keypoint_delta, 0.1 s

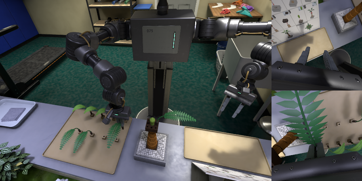R -116 625 453, 1 100 3, -97 0 24, 4. L 405 572 457, -32 91 -27, -65 0 76, 43. Base. Camera 845, -4 66 75, 100 7 0

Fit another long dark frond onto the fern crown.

R545464483494500500503500498 L500500500 B500500500
